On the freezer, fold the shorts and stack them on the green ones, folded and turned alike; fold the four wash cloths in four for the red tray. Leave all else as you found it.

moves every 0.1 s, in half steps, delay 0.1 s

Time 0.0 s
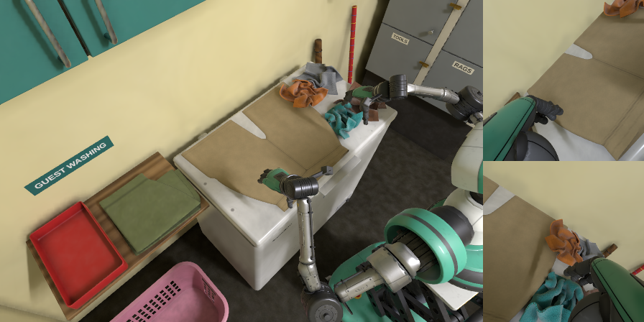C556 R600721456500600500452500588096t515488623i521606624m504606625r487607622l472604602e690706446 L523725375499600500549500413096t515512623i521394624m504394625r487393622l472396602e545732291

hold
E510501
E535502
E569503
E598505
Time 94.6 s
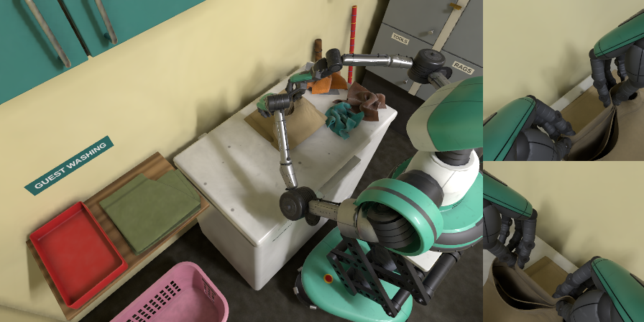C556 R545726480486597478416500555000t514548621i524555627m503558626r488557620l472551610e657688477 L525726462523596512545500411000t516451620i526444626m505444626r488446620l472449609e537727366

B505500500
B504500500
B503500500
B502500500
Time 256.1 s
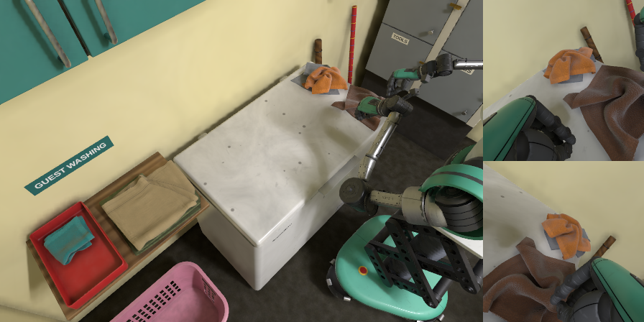C556 R653741500483598495427490568000t513544621i525553626m502552626r487552621l472554610e762688467 L620742469508598517556510417000t514457623i523448626m504449626r487449622l472446609e589734375

R514504499505496504500t499487502i500511501m500511501r500505500l500510500 L526502504505502504500t499512501i500489501m500490501r500492500l500494500
R513506498505496504500t501492501i500507500m501506500r500505500l500506500 L524504503503502503500t500507501i499495500m500494500r500495500l500495500
R513506498505496504500t501494501i500511501m501506499r500507500l500507500 L521506503503502503500t500508500i499493499m500492499r500492500l500493500e503498505
R513508498t502497501i499507499m501502499r500506500l500503500 L520508504505502504500t501503500i499497499m500497499r500496500l500495500
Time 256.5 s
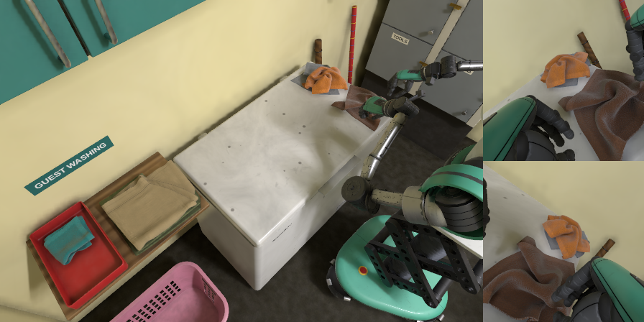C556 R656743500480598498426486566013t513532623i524558628m502562626r487559621l472563610e765685464 L625743470506598519554513417012t514467624i523440627m504440626r487440622l472439609e591734376

R513510498503498503500t501494501i499510498m501506499r500508500l500506500 L520508504505502504500t501507500i499493499m500493500r500492500l500492500
R510512498502496504500t501498501i498506499m501502500r500503500l500502500 L520510502503502503500t501503500i499497499m500497500r500496500l500496500
R510512498503496505500t501494501i499507499m501506500r500506500l500506500 L517510502503502503500t501506501i499494500m500493500r500493500l500493500
R510512498505498504500t501497501i499503500m500503500r500503500l500504500 L517512502503502503500t501503501i499496500m500496500r500496500l500496500
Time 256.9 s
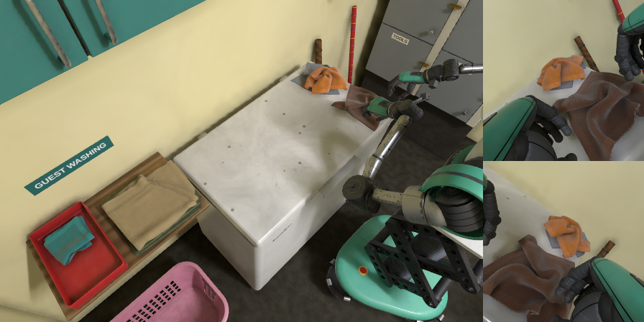C556 R658745500477597499425483564026t514527624i522568627m504567626r487566621l472568610e767684462 L629745471503597522552517417024t515473624i521434625m504434625r487433622l472431609e592735376

R508514497503498503500t501494500i499505498m500506499r500507500l500507500 L516512500503500503500t500506501i500494500m500493500r500494500l500493500
R508514497503498503500t501498500i499502499m500502499r500503500l500503500 L514514502506500502500t500504500m500496500l500496500
R510516498503498503500t501494500i499506500m500506500r500507500l500506499 L513516501t500506500i500494500m500494500r500494500l500494500
R507516498503498503500t500497500i500503500m500503500r500503500l500503499 L511516499503502503500t500503500i500497500m500498500r500498500l500498500
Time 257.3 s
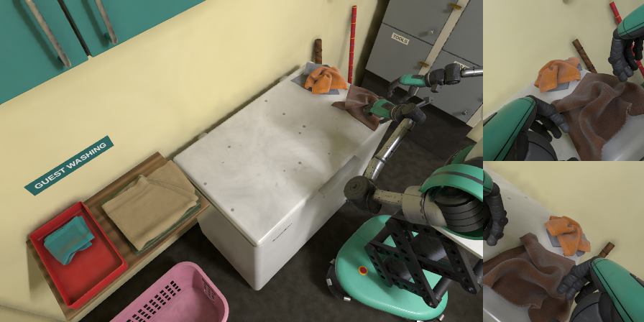C556 R660748499475597502424480562035t515522624i521572625m504572625r487573621l472575609e769682460 L632748472502597525552520417037t515479625i521427625m504427625r487426622l472424609e594736376

R507516498502500504500t500493500i500507500m500507500r500507500l500507500 L511514499503502503500t500507500i500494500m500494500r500494500l500494500
R505518497503500503500t500496500i500503500m500503500r500503500l500503500 L511516499503500503500t500504500i500497500m500497500r500497500l500497500
R507518495503498503500t500493500i500507500m500507500r500507500l501507500 L508516499503500503500t500507500i500493500m500493500r500493500l500494500
R504518495t500497500i500503500m500503500r500503500l501503500 L507518498503500503500t500503500i500497500m500497500r500497500l500497500
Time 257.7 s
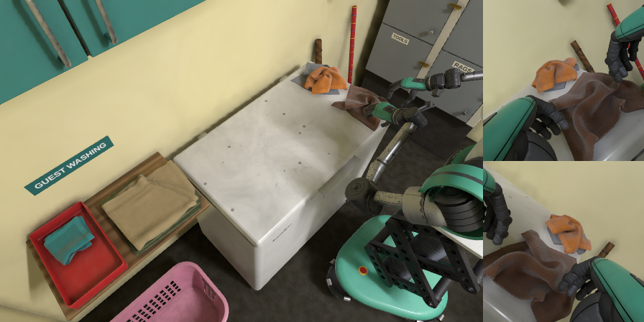C556 R661752499473596503424477561046t515516624i521577626m504577625r487578621l472580609e769682460 L634751472500596527551523417047t515484625i521422625m504422625r487422622l472420609e594737375

R505520497503500503500t500493500i500507500m500507500r500507500l501505500 L504518495t500507500i500493500m500493500r500493500l500493500
R503520497t500497500i500503500m500503500r500503500l500502500 L504518495504500501500t500503500i500497500m500497500r500497500l500497500
R503522497502500504500t500495500i500504500m500505500r500504500l500504500 L504522495t500505500i500496500m500496500r500496500l500496500
R503526497502500504500i500503500r500503500l500504500 L504526495502500501500i500497500m500497500r500497500l500497499
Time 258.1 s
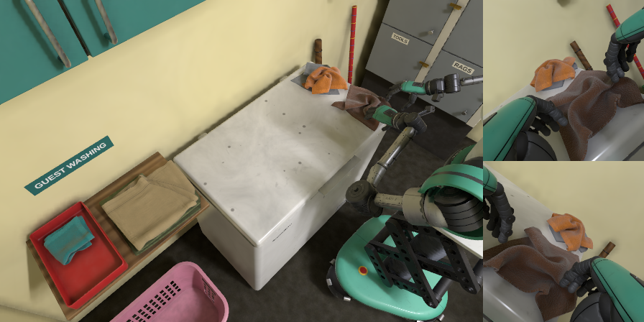C556 R662757498471596505425474560059t515510624i521584626m504584625r487585622l473586609e769683460 L635756471499596529550526418060t514490625i521416625m504416625r487415622l472413610e595739373

R504530495t500497500 L503530497502500501500e498506490
R503532497503502503500t500498500i500502500m501502500r500502500l500501500 L503534497504500501500t501502500i500498500m500498500r500498500e498506490
R503534497 L503536497e501508487
R503528497502500501500m500501500 L503528497
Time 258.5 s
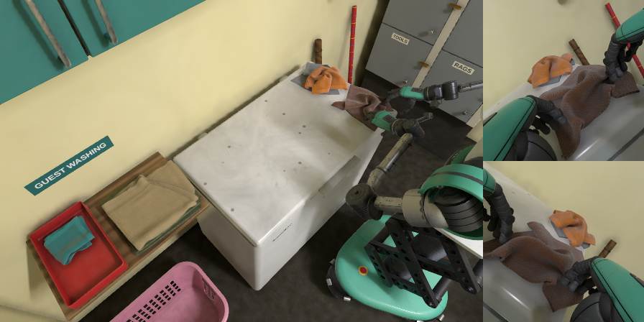C556 R663764497469595506426472561065t515507624i521587626m504587625r487588622l473590609e768685461 L636763470498595531550528418065t515493625i521413626m504413625r487413622l473414610e595741370

R501514498
L500502497
L498500499
hold
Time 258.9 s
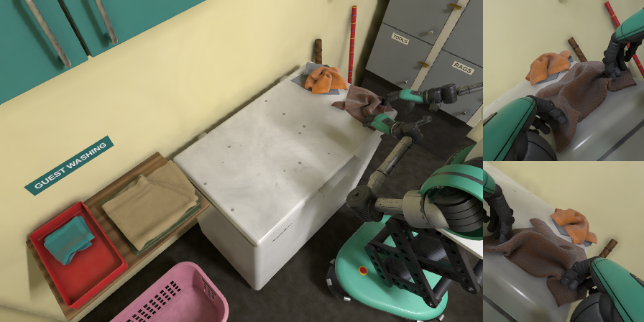C556 R663765497469595507425471560066t515507624i521587626m504588625r487588622l473590609e768686461 L636765470498595531550528418066t515493625i521413626m504413625r487412622l473414610e595741370

hold
R505502494503502503500t500502500i500498500m500497501r500497500l500498500 L504500495503498503500t500498500i500502500m500502500r500502500l500498499
R508502488503502505500t501506500m500498500r500494500l500495500 L508500491507498504500t500495500r500506500l500502499
R508502485505502507500t501520499i500490500m500494500 L509498489509498505500t501481498i499510499m500506499
R507500483505500507500t500504500i500497500m500496500 L506498490507500504500t500497500i500504500m500504500r500503500l499500499
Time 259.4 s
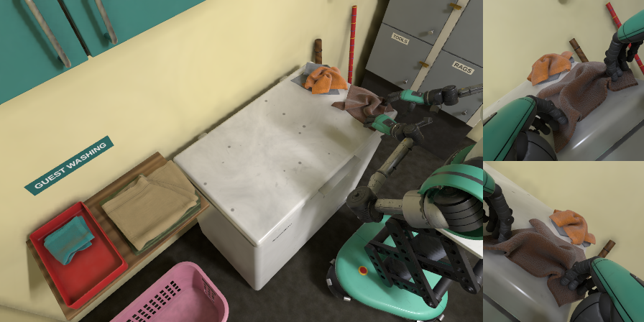C556 R664765496466594509427468560061t515510624i521585626m504587625r487584622l473585609e769685460 L637765469496594535550532420061t515490625i521415625m504414625r487416622l473416610e595742368

R506500484505500507500t499500500i500496500m500495500r500496500l500497500 L505500491507500504500t499499500i500504500m500505500r500503500l499502499
R505500486503502505500t500497500i500497500m500495500r500495500l500495500 L507502492506498502500t500495499i500504500r500507500l500507500
R504500490503502505500t500501500i500496500m500495500 L507500492505498504500t500499500i500502500r500502500l500501500
R504500493502500504500t500504500i500495500m500495500r500495500l500495500 L505498494505500504500t500497500i500505500m500505500r500505500l500504500
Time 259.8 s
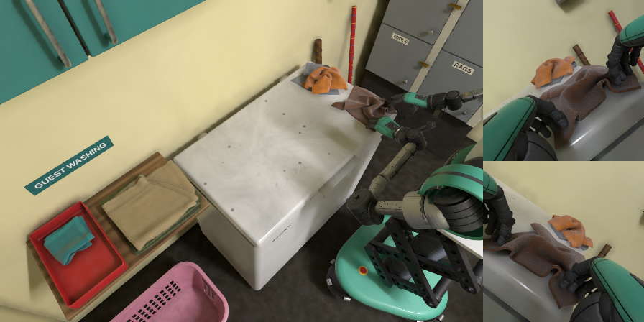C556 R665765493462592512429463560049t515515624i521579626m504581625r487579622l473581609e770685459 L638765467493592539550537422046t515482624i521422625m504420625r487422622l473420609e596743367

R502500491502500504500i500496500m500495500r500496500 L503500497504500501500
R501498493t500504500i500495500m500495500r500495500l500495500 L501500498t500497500i500505500m500505500r500505500l500504500
R500498497502500501500t500504500m500495500r500496500 L501500498502500501500t500499500i500501500m500502500r500504500l500505500
R500500500502500501500t500504500i500495500m500495500r500495500l500495500 Lt500489498i500505499m500503499r500505500l500506500
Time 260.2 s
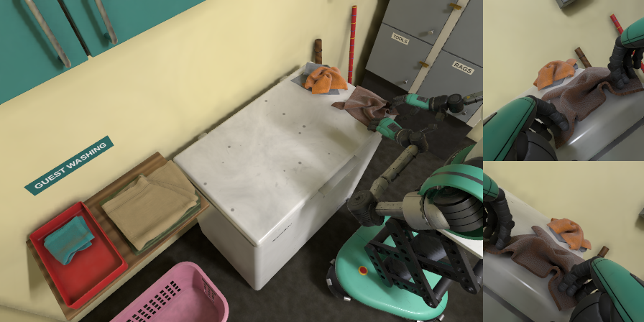C556 R665765491460591514430460559041t515519624i521574626m504576625r487575622l473576609e771685458 L638764467492591541550539423041t515481624i521426625m504425625r487425622l472423609e596743366

R500500500t500504500m500495500r500495500 L500498500502500501500t500499500i500502500m500502500r500503500l500502500
R498498499t500504500i500494500m500495500r500495500l500495500 Lt500497500i500504500m500504500r500505500l500505500
R498498499502500501500t500504500m500495500r500495500 L500496500502500501500t500499501i500503501m500504501
R500498500t500504500i500494500m500494500r500494500l500495500 L502496501i500504500m500504500r500506500l500505500
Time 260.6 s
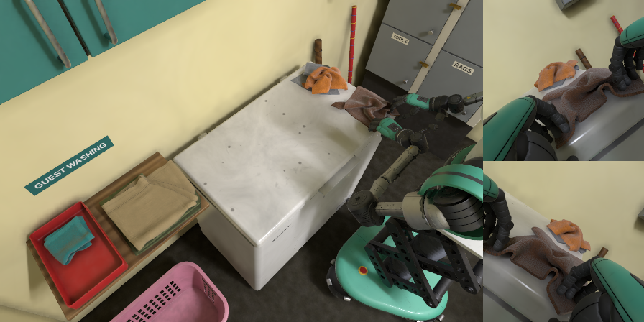C556 R665765491459590515430459559030t515524624i521568626m504571626r487569622l473570609e771685458 L638764467491590542549541423032t515476624i521430625m504429625r487432622l472429609e596743366

R500498500t500504500m500494500 L502496501t500497500i500505500m500505500l500504500
R501498498t500504500m500495500 Lt500496500i500505500m500505500
R501498498t501517495i500490497m500495498r500493500l500494500 L500498500i500502500m500502500l500502500
Rt503531488i499482493m500491496l500494500 Lt501487497i500506498m500503499r500503500l500504500
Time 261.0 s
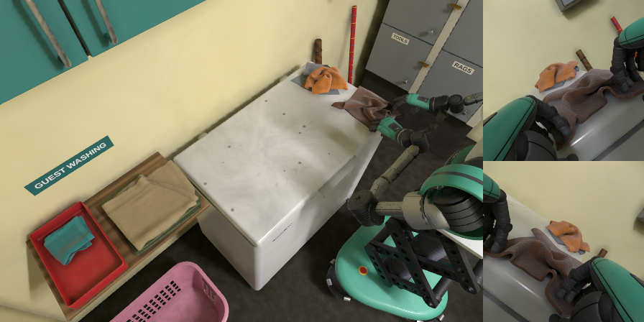C556 R665764491459590515431458559020t515529624i521563626m504565626r487564622l473566609e771684458 L639764467490590542549541423022t515472624i521436625m504434625r487436622l472434609e596743367

Rt503528488i499483494m500491497r500494500l500494500 Lt500499500i500501500m500502500r501500500l500501500
Rt501512495i500492497m500496499 Lt500494498i500504499m500502499r500503500l500503500
Rt501505499i500494499m500500501r501496499l500497500 Lt501485495i500509498m500505499r500504500l500503500
Rt500503499i500495499r501495499 Lt499503501i500499500m500500501r500498500l500498500
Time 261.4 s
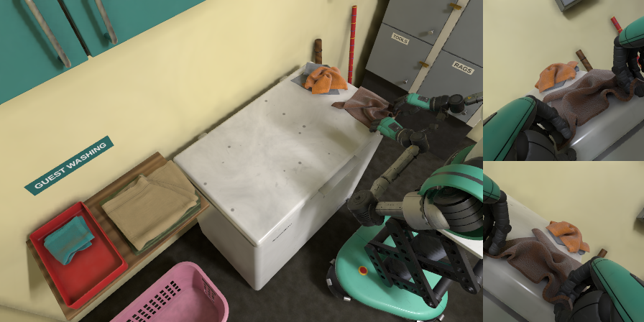C556 R665764491459590515431458559000t516542621i521556624m504559623r487560622l473559609e771684458 L639763467490590542549541423012t516465623i521439625m504437625r487439622l472437609e596743367

Rt500500501i499496500l500497500 Li500495501m500499501
Rt500498501i500497500m500500501r500496499
Rt500497501i500498500r500496499
Rr500496499l500498500
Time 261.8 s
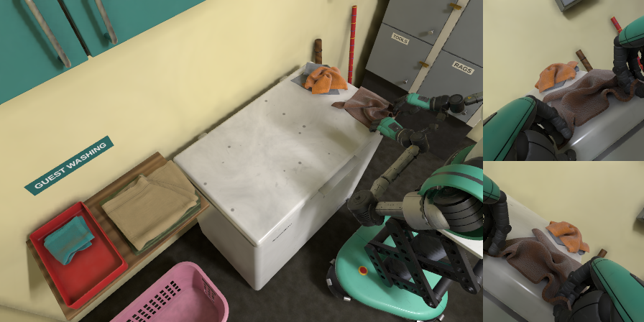C556 R665764491459590515431458559003t516539622i521555625m504559624r487557622l472556609e771684457 L639763467490590542549541423017t515469624i521437625m504437625r488436622l472434609e596743367

Rt500498501
R500504500t500498501r500499499 Lt500501500m500499500
R497502503497500497500i500501500l500501500 L500496500t500504500i500496500m500496500r500496500l500496500
R496500505494500492500t500497501m500501501r500501500l500504500 L501492498494502500500t500501500i500499500m500499500r500499500l500499500
R495498506492500488500t500499501r500499500l500502500 L501490498492502501500t500506500i500495500m500495500r500495500l500494500
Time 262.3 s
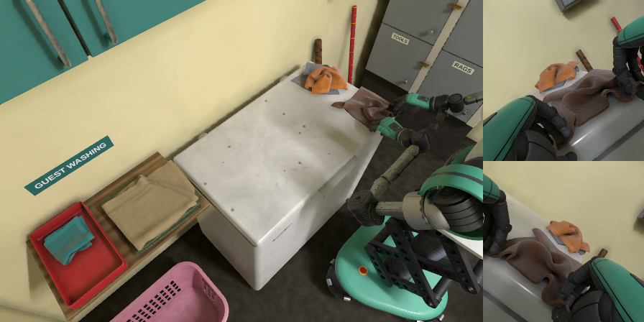C556 R665764492461591514430461559006t515536624i521556625m504559624r487556621l472556609e771684458 L639763467491591541549540422023t515472624i521434625m504434625r488434622l472432609e596743367

R495496503492498491500t501514495i499493497m500498499r500497500l500499500 L500490500492502501500t500503500i500497500m500497500r500498500l500498500
R496496502493498496500t503529487i499485494m500493497r500496500 L497494503493504502500t500506500i500494500m500494500r500494500l500494500
R499498502493500502500t505537479i499480490m501490495l500498500 L496498505494504500500r500496500l500497500
R500496503495500503500t505536479i499480490 L493500505493504499500t501505500i500495500m500495500r500495500l500495500
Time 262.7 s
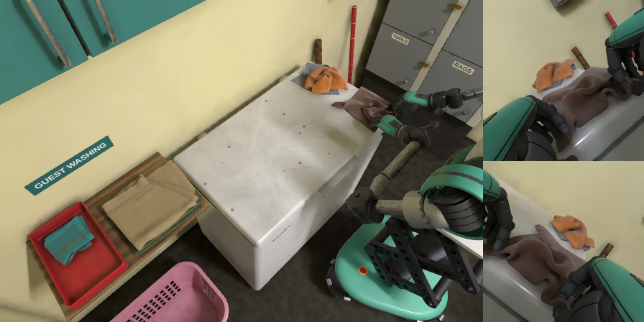C556 R664763492464593508428467561000t515541623i521554624m504555623r487554622l472555609e770684458 L638762467491593536547536419033t514477624i521429625m504429625r488428622l472427609e596742369

R500498503493500505500i499480490l500499500 L492502506493504499500t501504500i500496500m500496500r500496500l500496500e489490506
R502500501493500505500t505532482i499480491m500493497r500498500l500499500 L492502509496504499500t500505500i500495500m500495500r500495500l500495500
Rt503525488i499484494m500495499l500499500 L493504508t500504500i500496500m500495500r500495500
R500500500499500502500t502518493i499488496m500497500l500499500 L496508502498502499500t500505500i500496500m500496500r500496500l500495500
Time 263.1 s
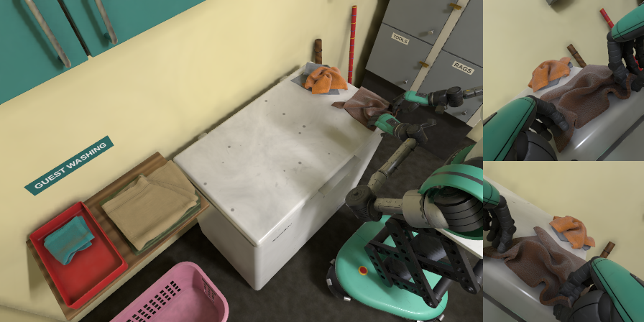C556 R664763492462592505429467562000t515542622i520554625m504555623r487552622l472554609e771683458 L637762468492594533545533417044t515482624i521423625m504423625r487423622l472421609e594741370

Rt503520491i499486495m500496499r500498500l500498500 L498510499t500502500m500497500l501497500
Rt504525488i501483493m500494497 L500512500t500505500i500496500m500496500r500496500l500495500
Rt505529485i500481492m500492497r500498500l500498500 L500514500t500501500i500498500m500498500r500498500
Rt505532482i499479490m500491496 L501510498t500503500i500497500m500498500r500498500l500498500
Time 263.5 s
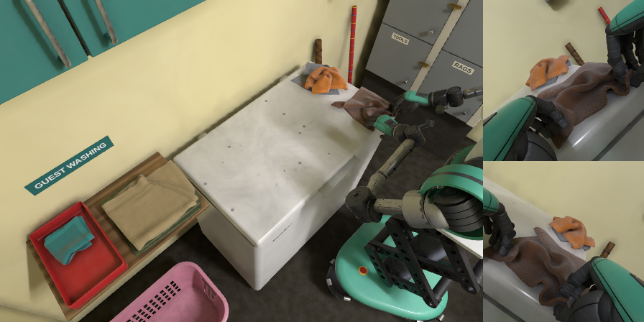C556 R664762492461592505429467562000t515542623i523554625m504555624r487551622l472552609e771683458 L637765468493594533544532416052t515486624i521420625m504419625r487419622l472416609e594741369

Rt505535479i496478489m501490496 L501504496502500501500t500499500i500501500m500502500r500501500l500502500
Rt506537477i496476488m501490495 L502502494503500503500
L505502494506500502500t500499500i500501500m500501500l500500499
Rr501498500 L505502494506498502500m500501500r500504500l500504500
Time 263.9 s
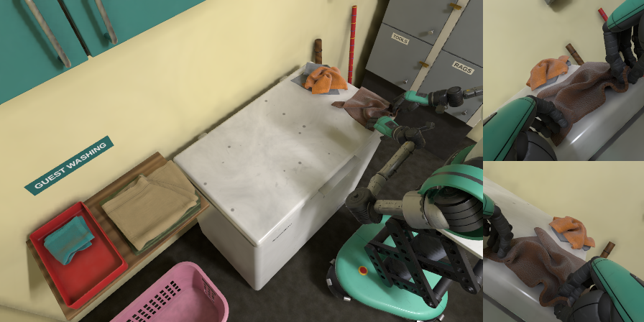C556 R664762492461592505429467562000t515543623i522554626m504555624r487551622l472551609e771683458 L637765467492593535544535417051t515486624i521420625m504419625r487419622l472418609e594742368

Rm501489495l500499500 L505500494506498502500t501488499i500506500m500503500r500506500l500505500
L505500494506500502500t500498500i500503500r500503500l500503500
Rr500498499 L505500494506500502500t500497500i500505500m500505500r500503499l500503500
L504500495t500499500i500504500m500505500r500504499l500504500
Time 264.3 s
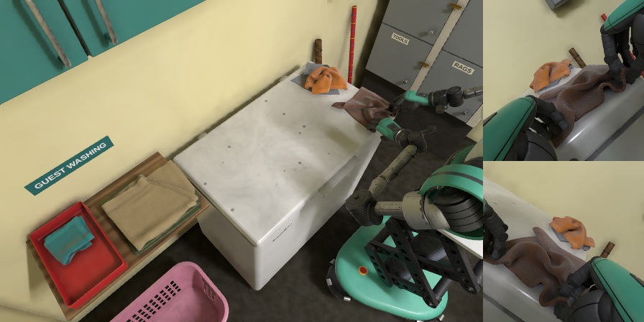C556 R664762492461592505429467562000t515543623i522554626m504555624r488550622l472550609e771683458 L638765466489591539544540419043t515481624i521424625m504421625r487424622l472422609e595743366

L503498497502500501500t500497500i500504500m500505500r500504500
L503498500502500501500t500497500i500504500m500505500r500505500l500504500
L503498500t500497500i500504500m500505500l500503500
L503498500502500501500t500497500i500504500m500506500r500504500l500504500
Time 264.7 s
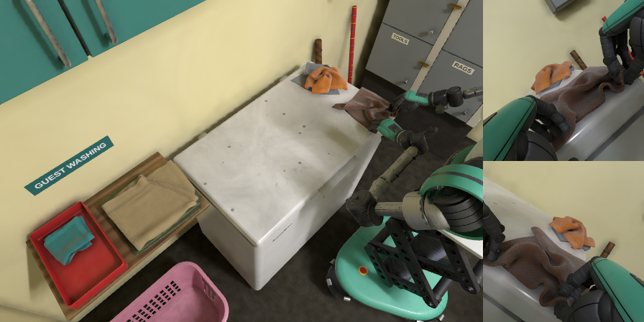C556 R664762492461592505429467562000t515543623i522554626m504555624r487549622l472550609e771683458 L639765466489591540543541420035t515478624i521429625m504427626r487429621l472427609e595743366

L503498500t500497500i500503500m500506499
Lt500497500m500502500r500505500l500505500
Lt501482495i500509498m500505498r500505500l500505500
Lt500497500i500501500m500501500r500501500l500502500
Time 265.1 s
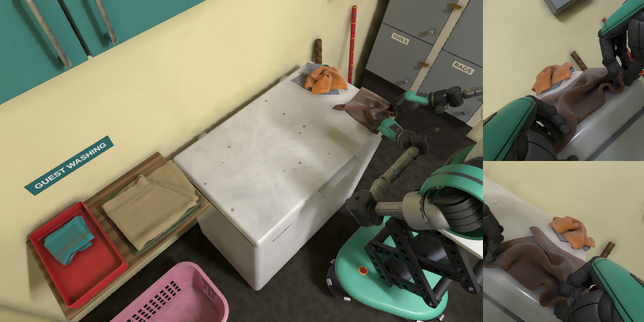C556 R664762492461592505429467562000t515543623i522554626m504555624r487549622l472550609e771683458 L639765466488590541543542420024t516471623i521434625m504431625r487434622l472432609e595743366

Lt501486496i500508498m500506498r500503500l500503500
Lt499508502i500496501m500500501r500497500l500497500
Li500496501
Li500493502r500496500
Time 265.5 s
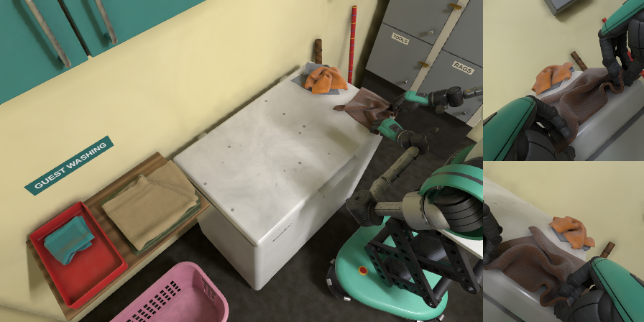C556 R664762492461592505429467562000t515543623i522554626m504555624r487549622l472550609e771683458 L639765466488590541543542420017t516467623i521436624m504434625r487434622l472432609e595743366

Li500497501r500499500
Li500499500
Lt500500501i500502500m500501501r500501500l500501500
L500500500504498501500t500497500i500503499m500501500r500506500l500506500
L501502498509498502500t500500501i500501500r500504500l500503500
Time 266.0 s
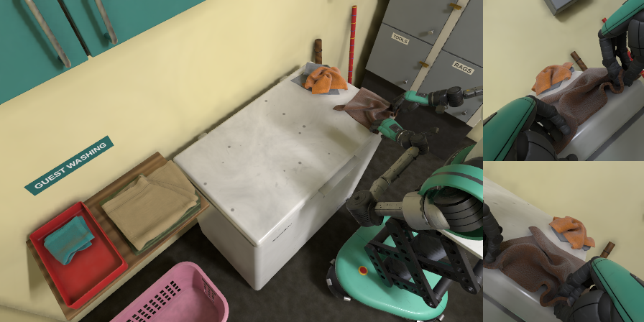C556 R664762492461592505429467562000t515543623i522554626m504555624r487549622l472550609e771683458 L639764466488590541543542420025t515473624i521433626m504433626r487432622l472431609e595743366

L503502497510500504500t500496499i500502499m500502499r500504500l501503500
L503502497509500505500t501489497i500506499m500504499r500504500l501503500
L503500500507500504500t500498500i500503500m500504500r500501500l501500500
L503500500506500502500t501492498i500503499m500502499r500502500l500502500
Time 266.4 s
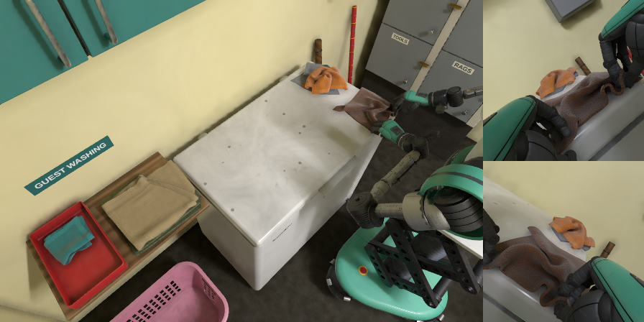C556 R664762492461592505429467562000t515543623i522554626m504555624r487549622l472550609e771683458 L639765466485586548542550424014t515465623i521438625m504436625r487438622l473436609e595744365

Lt500505502i500498501m500500501r500501500l499500500
L499500502t500500501i500500501m500501500r500502500l500502500
L497498503t501488496i500507499m500505499r500503500l500503500
L498496506t503471487i499516494m501510496r500504500l500504500e496494507
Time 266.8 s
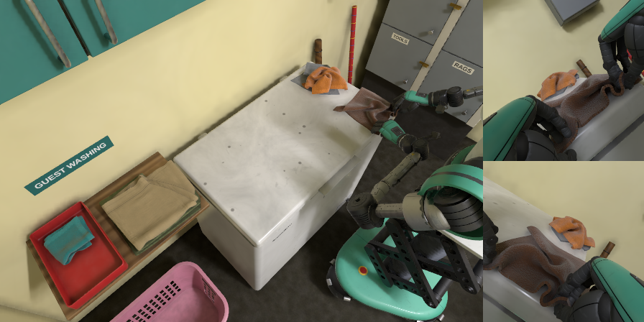C556 R664762492461592505429467562000t515543623i522554626m504555624r487549622l472550609e771683458 L639764466484586549542551425011t516464624i521439625m504437625r487440622l473437609e595744365

L499496504498500499500t499503501i500500501m500500501r500501500l500502500
L499496504i500497501m500502501r500502500l500502500
L497494503496500499500t499509503i500497501m500502502r500502500l500502500
L497494503494500498500m500505500r500503500l500503500
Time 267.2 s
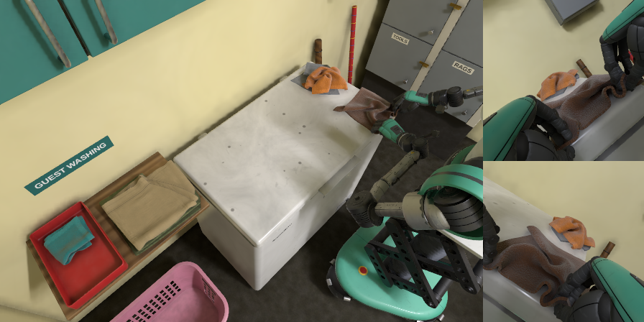C556 R664762492461592505429467562000t515543623i522554626m504555624r487549622l472550609e771683458 L639764467485587548542549424011t515466624i521439625m504441625r487442622l472441609e595743366

L499494504493500496500m500505500r500506500l500505500
L498494506491500495500m500506500r500506500l500505500
L497494503493500496500m500505500r500506500l500506500
Lm500506500r500506499l500506500
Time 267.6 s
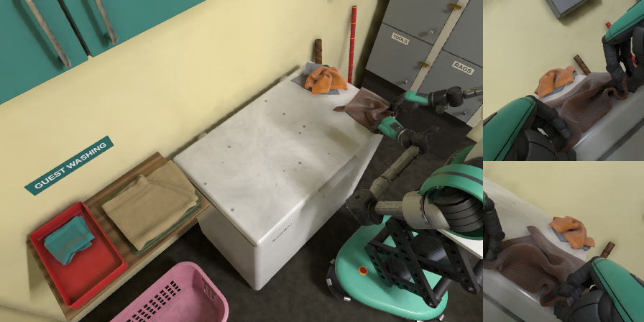C556 R664762492461592505429467562000t515543623i522554626m504555624r487549622l472550609e771683458 L639762467487590543544544421009t515467625i521438625m504447626r487449622l472447609e595742367

Lm500506499
Lt502483495i500508498m500504498r500499500l501499500
Lt504467486i499517494m501507495
Lt506458476i499523490m501510493r500498500l500498500
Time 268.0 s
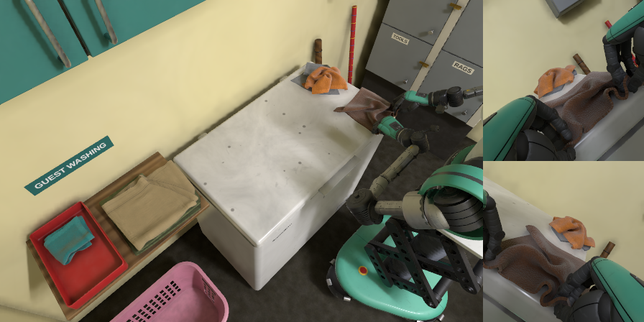C556 R664762492461592505429467562000t515543623i522554626m504555624r487549622l472550609e771683458 L639762467487590543544544421000t516459623i521444624m504450626r487451622l473449609e595742367

Lt505464478m501513493
Lr500501500l500501500
Lt504465478
R501500498 L500498500498500499500t504464478i499521491m500513493r500501500l500501500
R503498497 L500496500l500501500
